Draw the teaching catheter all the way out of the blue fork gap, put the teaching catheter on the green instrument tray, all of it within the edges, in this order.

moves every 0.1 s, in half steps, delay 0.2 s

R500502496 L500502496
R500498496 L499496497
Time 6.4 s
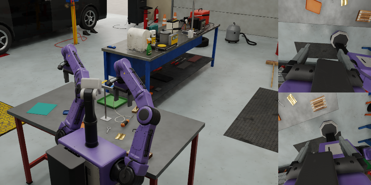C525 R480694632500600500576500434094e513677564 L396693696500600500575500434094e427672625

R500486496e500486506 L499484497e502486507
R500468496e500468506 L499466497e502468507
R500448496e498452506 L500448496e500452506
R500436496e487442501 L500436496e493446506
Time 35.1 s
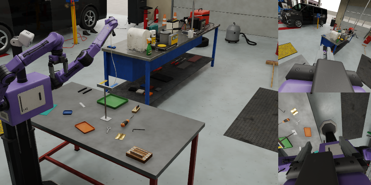C525 R381671681500600500441500419094e317655643 L445627862488515598599500512012e409670758

hold
hold
hold
hold
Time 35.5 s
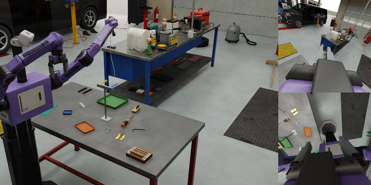C525 R381671681500600500441500419094e317655643 L445627862488515598599500512012e409670758

hold
hold
hold
hold
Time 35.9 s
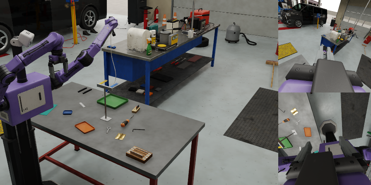C525 R381671681500600500441500419094e317655643 L445627862488515598599500512012e409670758

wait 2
L510504502
L520512504
L534526507
L542538508
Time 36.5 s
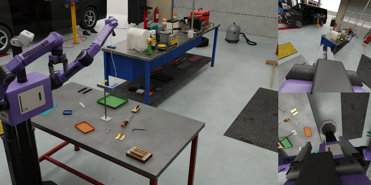C525 R381671681500600500441500419094e317655643 L446628862488515598599500512012e409671759

L540552507497498501500
L528564506494498500500
L511570504492496499500
L497576501490496498500
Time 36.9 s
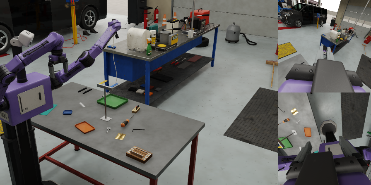C525 R381671681500600500441500419094e317655643 L453635864487516598599500513012e411674761

L482578497488494498500
L467582496484494496500e512526458
L457590496480492496500
L452600496476488495500
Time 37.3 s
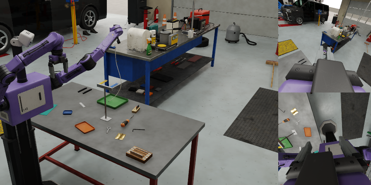C525 R381671681500600500441500419094e317655643 L452648864485521596599500516012e414679754

L455612500472486494500
L461622502469484492500
L473628509465482491500
L485630511461482489500e506504528
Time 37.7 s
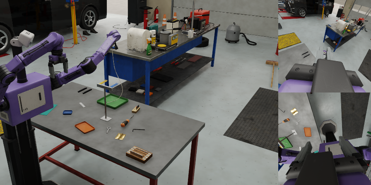C525 R381671681500600500441500419094e317655643 L445665864480535592598500522012e415682749

L499630514460480487500
L505630515462482487500
L509632514463482486500
L512630513465484484500
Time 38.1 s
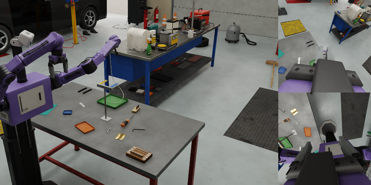C525 R381671681500600500441500419094e317655643 L442685865474553581595500531012e416682753

L512628513467484485500
L511626515471484487500e504520557
L512626520475486486500e505526558
L513624522479488488500e507534559
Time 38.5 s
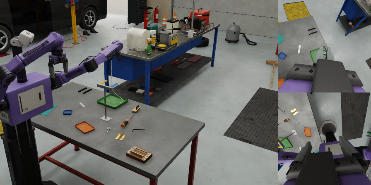C525 R381671681500600500441500419094e317655643 L444710868471572563591500542012e417684765

L516622525483486489500e504542562
L517620524485482490500e502548567
L514620525485476490500
L510618523484472487500
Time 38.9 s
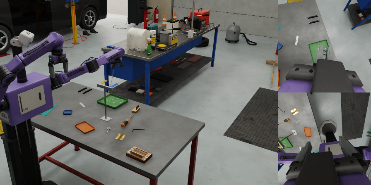C525 R381671681500600500441500419094e317655643 L447732872470581551587500550012e418691775

L503598520485474488500
L499572514487478489500
L497540507
L497516501496494494500
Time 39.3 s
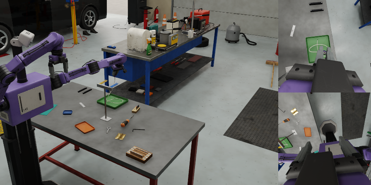C525 R381671682500600500441500419094e317655643 L449751876469587538578501563012e415699789

L498504499499498497500
L501498498
hold
hold
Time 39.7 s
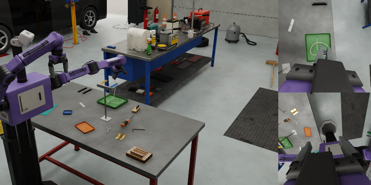C525 R381671681500600500441500419094e317655643 L448755877470589534575500566012e415700791

hold
hold
hold
L498516495497494497500
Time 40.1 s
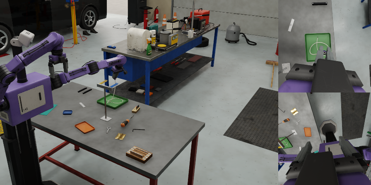C525 R381671681500600500441500419094e317655643 L449755877470589534575500566012e414700791

L495536490494486493500
L496562483488478487500
L496578481482472480500
L498584484480470475500
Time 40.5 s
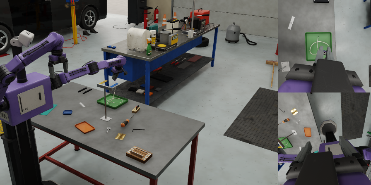C525 R381671681500600500441500419094e317655643 L448760875470591530571500571012e414701792

L497584490477470472500
L496582499477474470500
L493580506479476466500
L490578513480478464500
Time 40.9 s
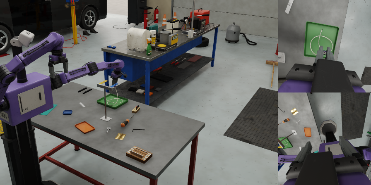C525 R381671681500600500441500419094e317655643 L448772873479597515559500581012e412703796

L486576518480478462500e469524546
L481576521480480462500e465528546
L477574521481482460500
L474572518482484459500
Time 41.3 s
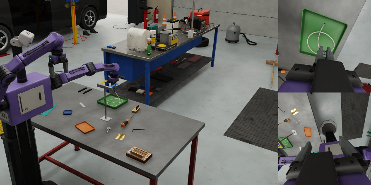C525 R381671681500600500441500419094e317655643 L446788876501600499546500589012e406708806

L470570516484486459500
L473568513484486457500
L477566510485488460500
L485556505488490465500
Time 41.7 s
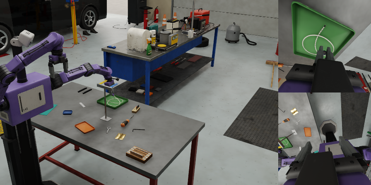C525 R381671681500600500441500419094e317655643 L441800879525596489538500593012e399713814

L492542503491492473500
L497524501496496483500
L500510500
hold
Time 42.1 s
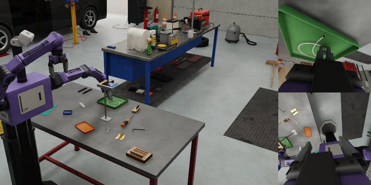C525 R381671682500600500441500419094e317655643 L439809880542590485533500594012e393718818

hold
hold
L498498499500500500531
hold
hold
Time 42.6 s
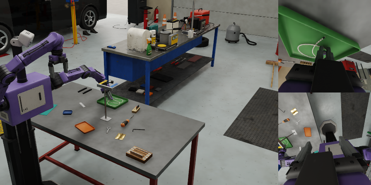C525 R381671681500600500441500419094e317655643 L439809880543589485533500594012e392718819

L500500500
L500498500
L500488500
L500472500
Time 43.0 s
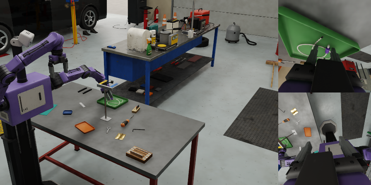C525 R381671681500600500441500419094e317655643 L439809880543589485533500594043e393718819

L500450500
L500432500
L501412498
L501398498
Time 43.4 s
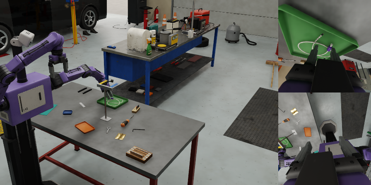C525 R381671682500600500441500419094e317655643 L439805880543589485533500594043e395716817

L500388500
L500388500
L500402500
L501424498
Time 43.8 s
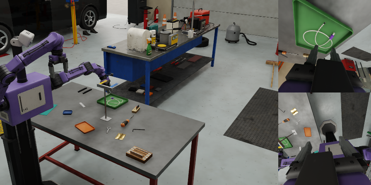C525 R381671681500600500441500419094e317655643 L439786880543589485533500594043e402706810

L500454500
hold
hold
hold
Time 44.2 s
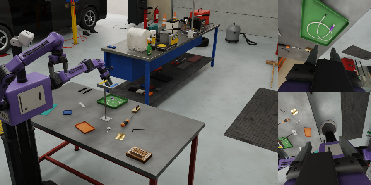C525 R381671681500600500441500419094e317655643 L439774880543589485533500594043e403702808

hold
hold
hold
hold
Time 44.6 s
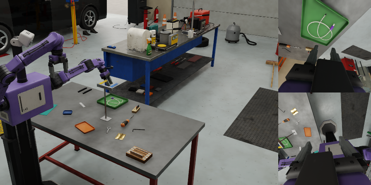C525 R381671681500600500441500419094e317655643 L439774880543589485533500594043e403702808

hold
hold
hold
hold
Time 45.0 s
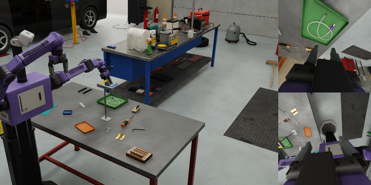C525 R381671681500600500441500419094e317655643 L439774880543589485533500594043e403702808

hold
hold
hold
hold
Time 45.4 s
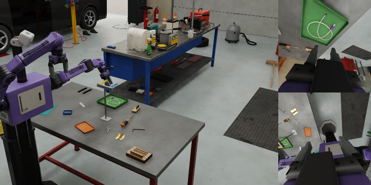C525 R381671681500600500441500419094e317655643 L439774880543589485533500594043e403702808

hold
hold
hold
hold
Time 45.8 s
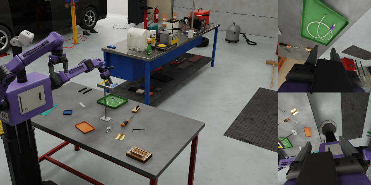C525 R381671681500600500441500419094e317655643 L439774880543589485533500594043e403702808

hold
hold
hold
hold
